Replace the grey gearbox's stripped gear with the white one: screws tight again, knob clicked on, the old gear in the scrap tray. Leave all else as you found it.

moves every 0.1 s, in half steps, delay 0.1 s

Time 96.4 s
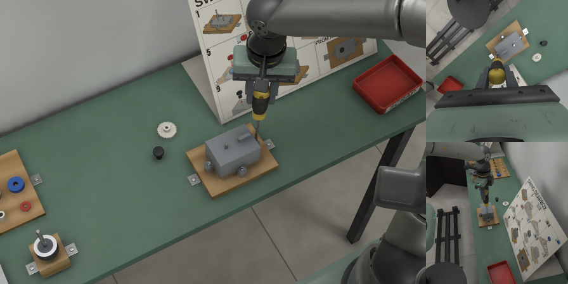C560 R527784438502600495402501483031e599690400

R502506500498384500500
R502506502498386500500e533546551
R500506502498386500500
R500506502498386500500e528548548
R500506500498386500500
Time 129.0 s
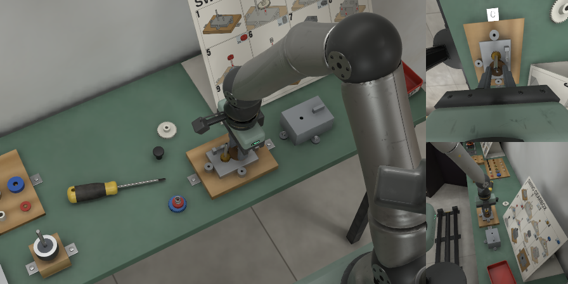C560 R518825433500600500452500588025e554692397

hold
R500500500500500500494
hold
R500500500500500500495
hold
R500500500500500500495
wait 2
R500476500
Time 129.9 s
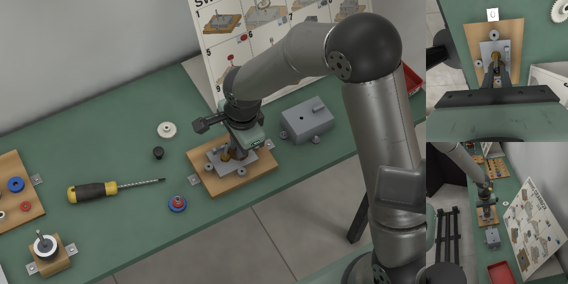C560 R518825433500600500452500588014e554692397

R500448500
R500428500
R503420504
R524432512
R551454526
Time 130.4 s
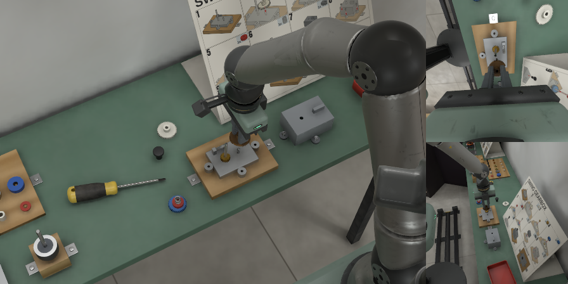C560 R520807434500600500452500587014e563684386

R572484541
R585506547
R589516550
R589518550
R587518548e532510531
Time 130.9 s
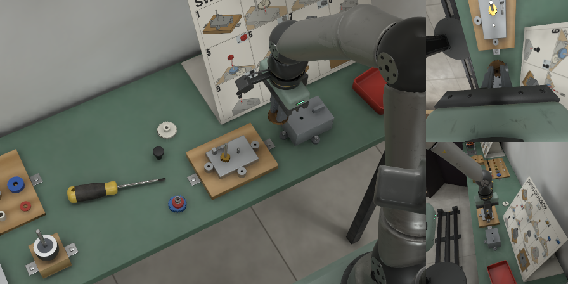C560 R543807447500600500452500587014e571684390

R589518550
R589516550
R587516548
R589516548
R589518550
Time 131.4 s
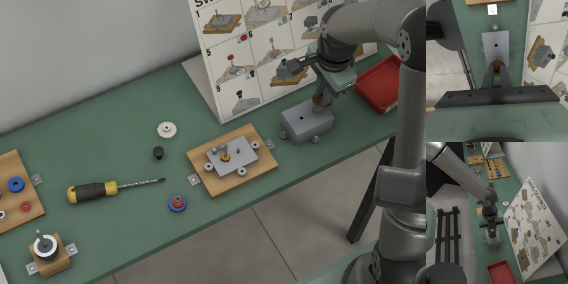C560 R568812460500600500452500587014e580688399

R587518550
R589518550
R589518548e544526535
R585522547e545530537
R571536539e537534540
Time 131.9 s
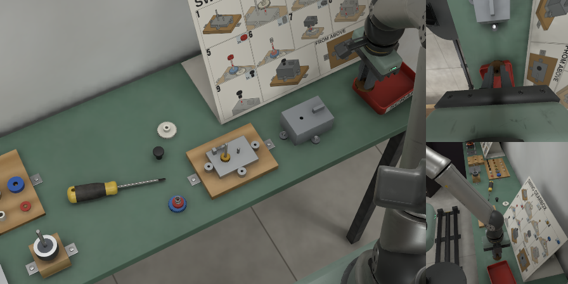C560 R592817474500600500452500587014e591695410

R554552530e527538542
R529556517e516536536
R509552507e507528529
R500534500e501516518
R500518498e499508508
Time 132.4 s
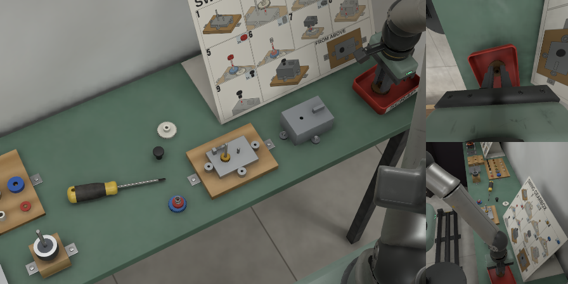C560 R599831478500600500452500588014e595704419

Re500502502
hold
hold
hold
R498500500500500500516
hold
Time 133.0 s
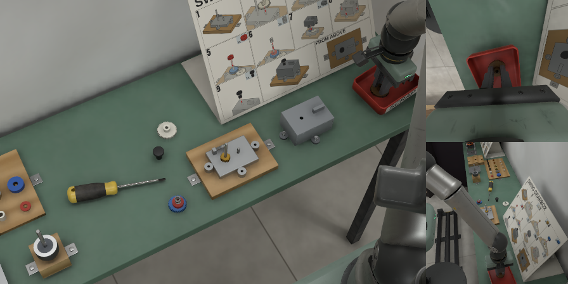C560 R599831478500600500452500588030e595704419

R500500500
hold
R500490500
R500470500
R485452496
R462440492
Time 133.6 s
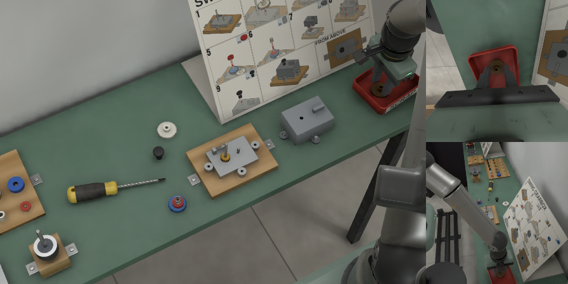C560 R599827478500600500452500588030e594701416

R435446486
R414464480
R401478476
R399482476
R401482476e460486480
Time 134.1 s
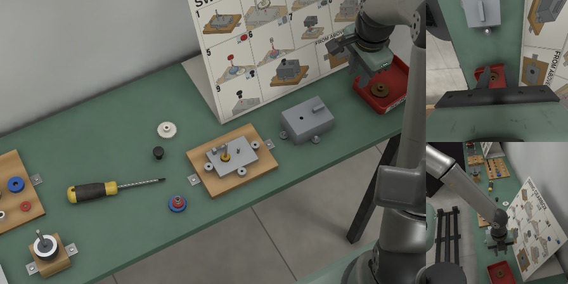C560 R578816473500600500452500588030e582693408

R399482476e462488480
R399480476e460492480
R399480478e461494482
R399480478e461494484
R401482476500500500500e461496486
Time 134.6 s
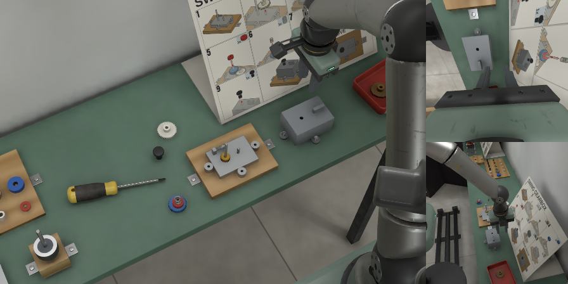C560 R550810467500600500452500588030e571691403

R401482476
R399480476
R399480478
R399482476
R401484478
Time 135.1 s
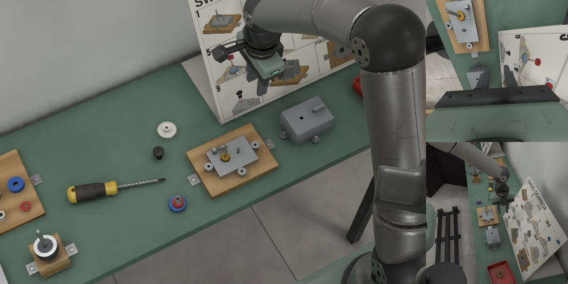C560 R522805460500600500452500588030e559691400

R399486476
R399498476
R403518478
R414542482
R428568484e450544527
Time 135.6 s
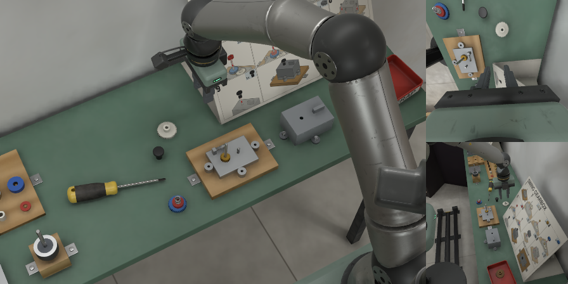C560 R495806454501600500452500588030e545698401

R443578487
R452572490
R462554490
R472538492
R485522496
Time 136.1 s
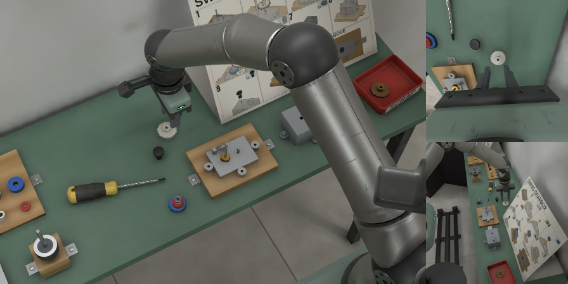C560 R481824450501600500452500588030e534709406

hold
hold
hold
hold
hold
R502514502
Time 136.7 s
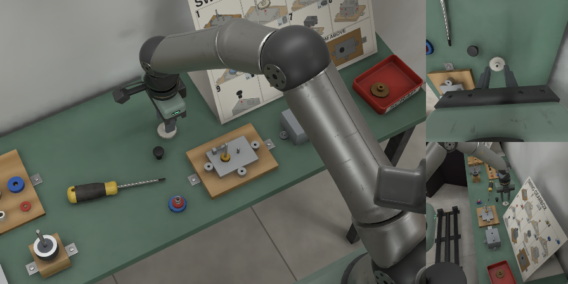C560 R480825450500600500452500588030e534709406

R503530504
R502534502
R500528500
R500516500
hold
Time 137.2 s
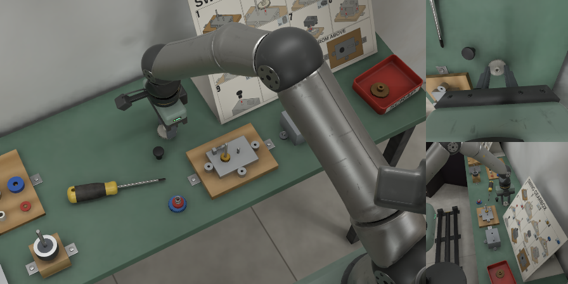C560 R480833450500600500452500588030e532713408

hold
R500500500500500500494
hold
hold
R500500500500500500494
hold
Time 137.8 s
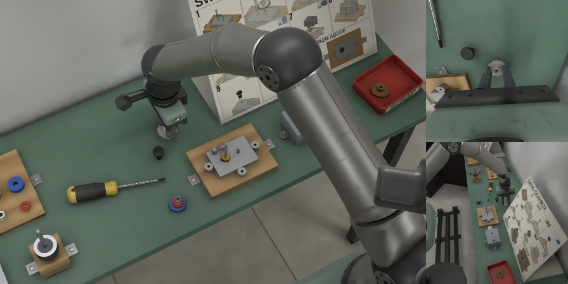C560 R480832450500600500452500588018e532713408

R500500500500500500494
hold
R500500500500500500495
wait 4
R512474496
R526450488
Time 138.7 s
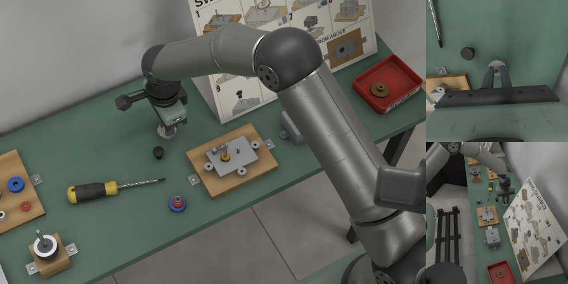C560 R480832450500600500452500588014e533711407

R549438478
R568438468
R579436463
R581436462
R581440462e569442452
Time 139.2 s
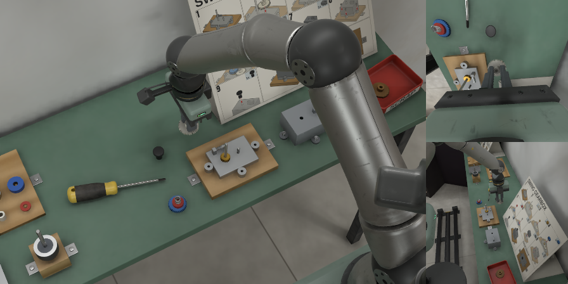C560 R497815443500600501452499588014e548694396

R583448462
R581472464
R573504466
R545540478
R517562493
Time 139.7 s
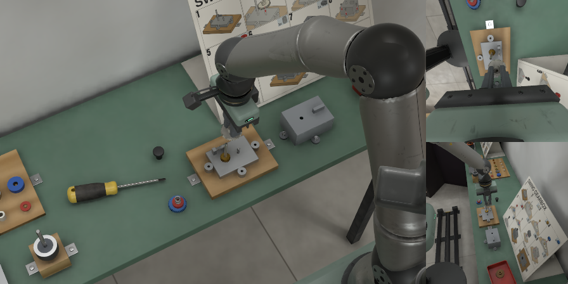C560 R517808433500600500452500588014e560685388

R502558500
R500538500
R500518500
hold
hold
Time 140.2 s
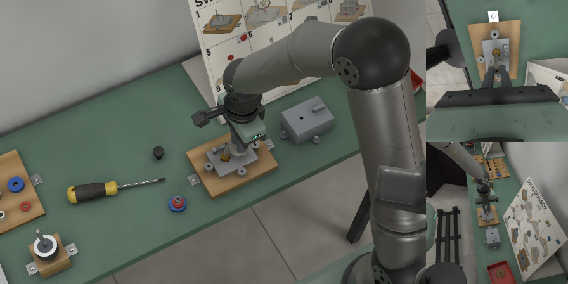C560 R518819433500600500452500588014e556689393

hold
hold
R500502500
R500506502
R500514502
R500522500
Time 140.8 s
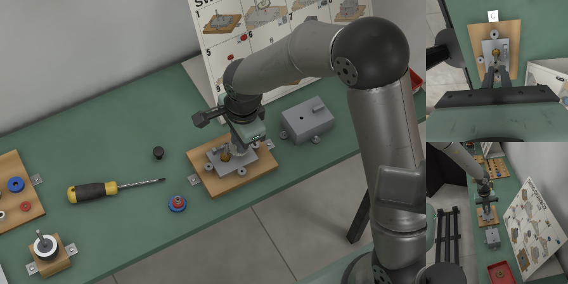C560 R518820433500600500452500588014e555690394

R500524500
R500522500
R500514500
hold
hold
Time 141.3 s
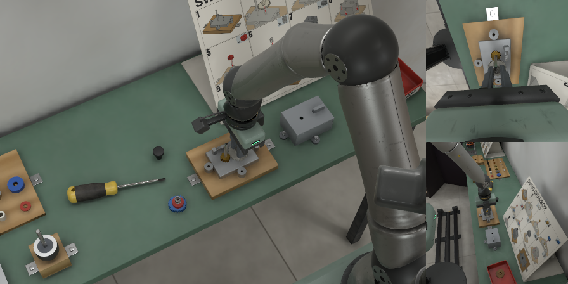C560 R518825433500600500452500588014e553692396

R500502500500500500516
hold
hold
hold
R500492500
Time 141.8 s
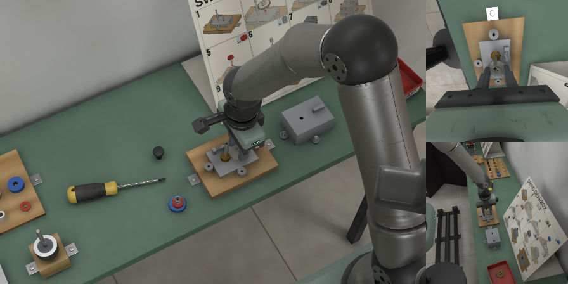C560 R518825433500600500452500588030e553692396

R500480500
R497456496500498500500
R490428491500490500500
R474426476500474500508
R450450456500452500500
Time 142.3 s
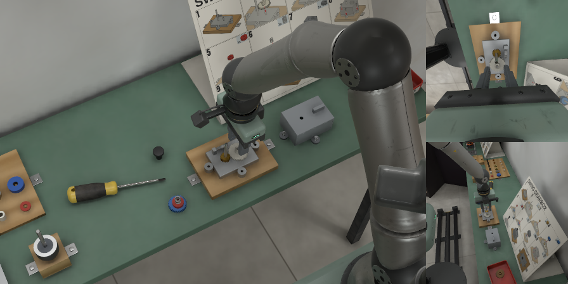C560 R517813432500600500447500585030e558686388

R436486442500438500507
R433520438500432500500e475512510
R433542438498432498504
R431546438498432500500
R436542442500436500503
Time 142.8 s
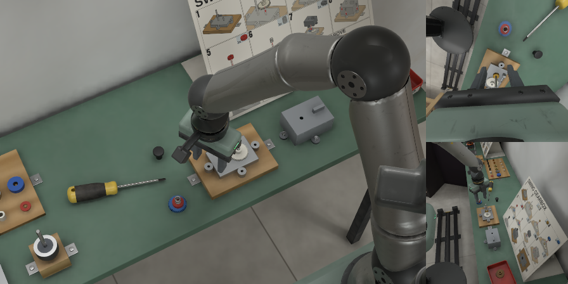C560 R499815416501600500408501539046e550689389

R443538449500444500500
R455530461500458500500
R471520472500472502500
R485510484500484502500
R495504495
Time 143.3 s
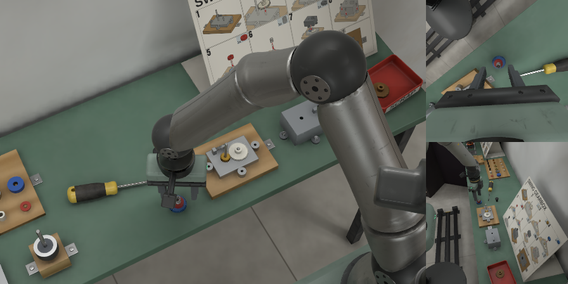C560 R487823405500600500400500499049e542694391

hold
R500500500498500500500
hold
hold
hold
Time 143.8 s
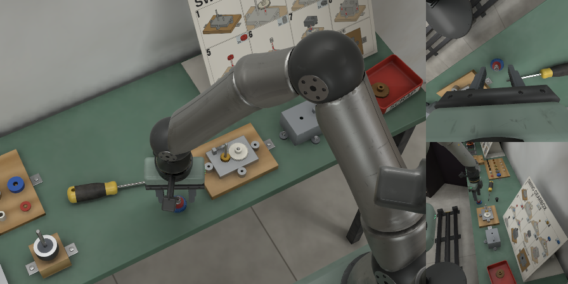C560 R487824404500600500400500497049e542694391

R502522500
R502544502
R502550502
R500542500
R500524500502500500500
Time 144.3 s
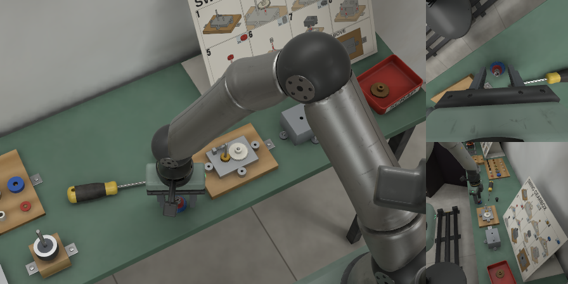C560 R487832404500600499400500497049e536699394

hold
hold
R500500500
R500500500500500500497
hold
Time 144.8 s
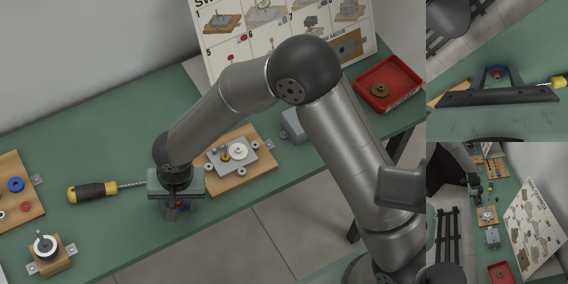C560 R487834405500600500400500497048e535699394

R500500500500500500497
hold
R500500500500500500497
hold
R500500500500500500497
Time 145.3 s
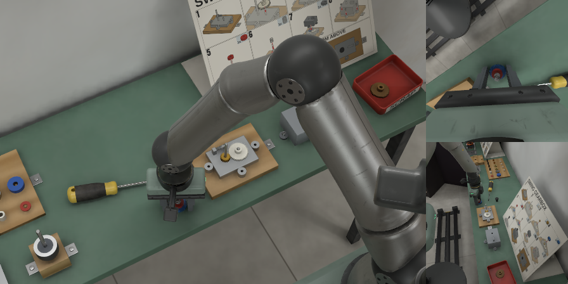C560 R487834404500600500400500497040e535699394

hold
R500500500500500500497
hold
R500500500500500500497
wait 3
R507476505
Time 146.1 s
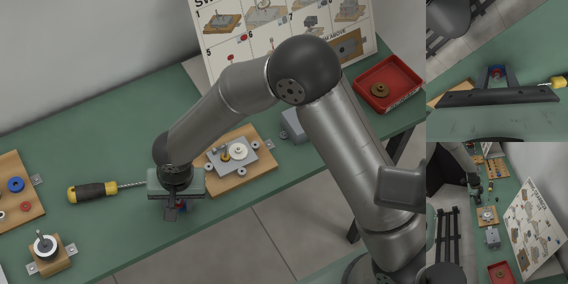C560 R487834404500600500400500497035e535699394

R514452514
R531440529e559468502
R544440543
R553438550
R553436550
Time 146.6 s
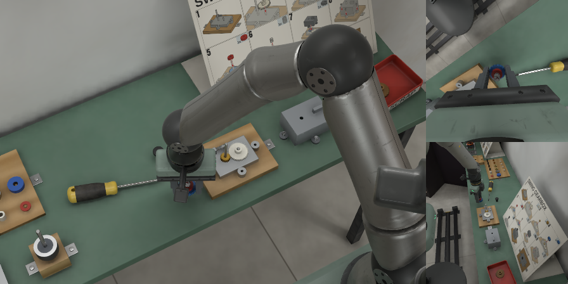C560 R495820412500600501400500497035e551691393

R553438552
R553444552
R550466546
R543488541
R527508528
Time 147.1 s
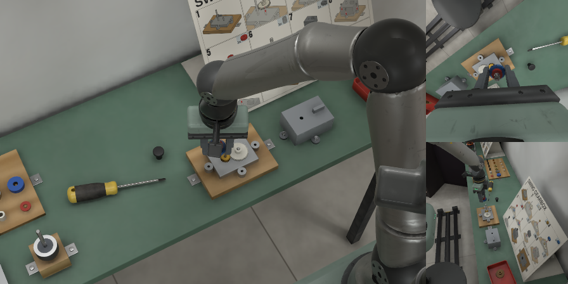C560 R509807425500600500400500497035e564685390

R510518511
R502514502
R500506500
hold
hold
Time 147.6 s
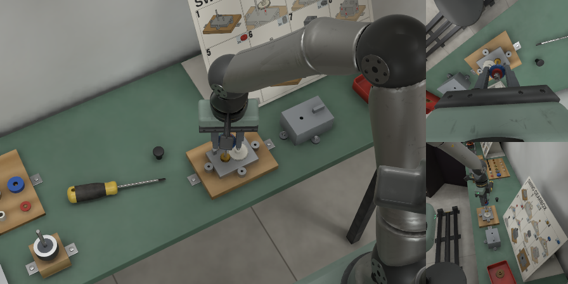C560 R512810428500600500400500497035e563686392

hold
R500502500
R498508500
R500514500
R500516500
R500510500
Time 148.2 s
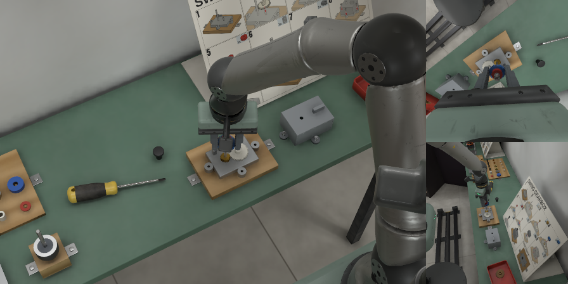C560 R512812428500600500400500497035e562687393

hold
R500500500
hold
R500502500
R500516500
R500530500
R500536500
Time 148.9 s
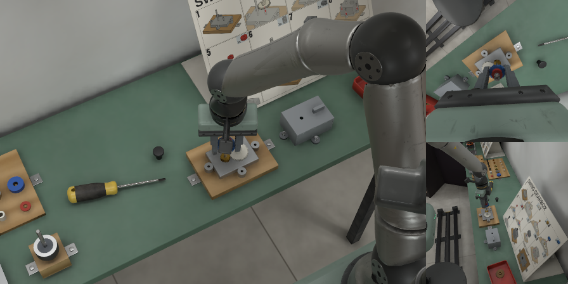C560 R511815428500600500400500497035e560689395

R500536500
R500536500
R500532500
R500520500
hold
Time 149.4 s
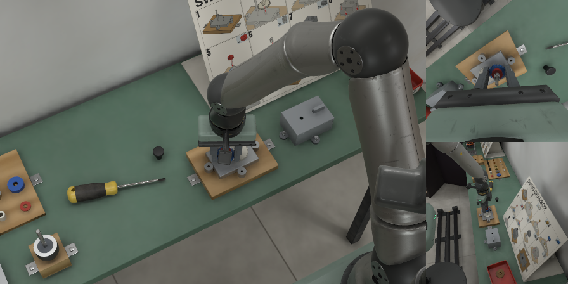C560 R511825428500600500400500497035e556692400

R500502500500500500496
R500502500500500500508
hold
hold
R500502500498500500510
R500502500498500500507
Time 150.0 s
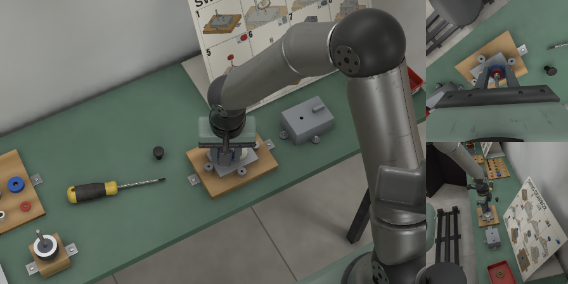C560 R511825428500600500400500497045e556693400

R500500500500500500500
hold
R500488500
R500468500
R500448500
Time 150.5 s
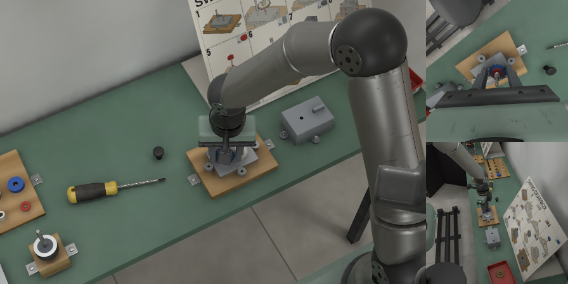C560 R511822428500600500400500497042e558691398

R500432500
R511432506500508500500
R534444519500520500500
R554468532500534500497e536486484
R572496543500544500500
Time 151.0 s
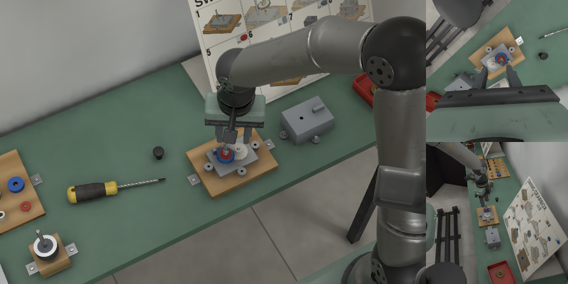C560 R518806432500600500401500512039e567684389

R581512547500550500497
R581516547500552500500
R581516547500552500497
R583516549500552500500
R581516547500550498500
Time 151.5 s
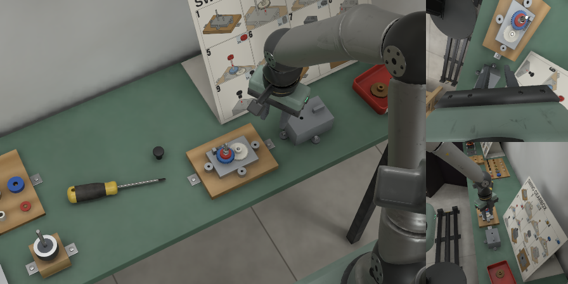C560 R541810445500600500418500558033e573685393

R581516547500550498500
R574514544500546500497
R565512538502540500500
R549510528502530500500
R534506519500522500500
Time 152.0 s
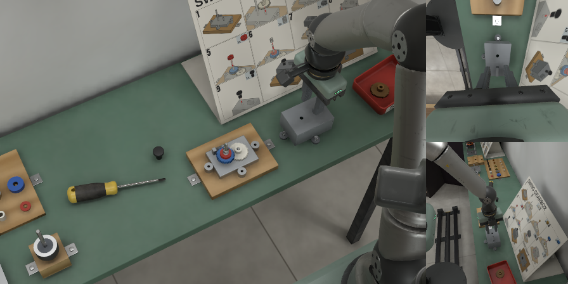C560 R559814456500600500447500585030e577688398

R518502511500512500500
R507502505
hold
hold
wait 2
R500514500
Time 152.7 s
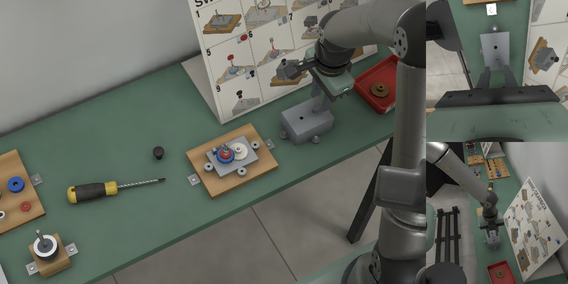C560 R562815458500600500452500588030e577688399

R500530500
R498536500
R498530500
R500518500
hold
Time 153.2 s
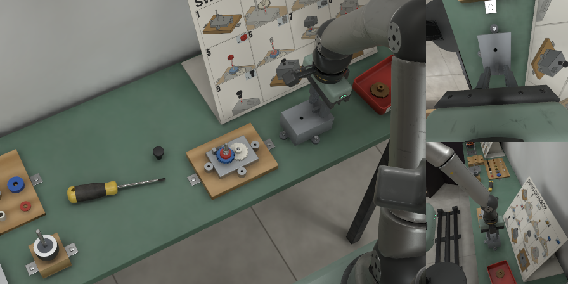C560 R561822458500600500452500588030e576691404

hold
R500500500500500500470
hold
hold
hold
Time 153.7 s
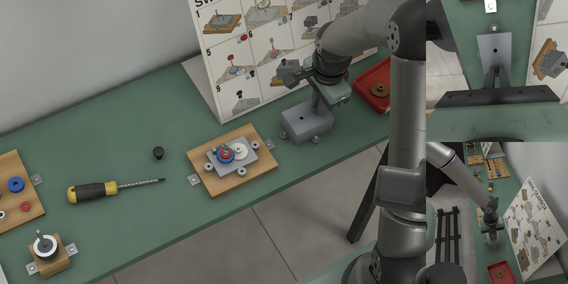C560 R562822458500600500452500588007e576691405

hold
hold
R493474497
R482450491e504476463
R462440476e498472452
R442442467
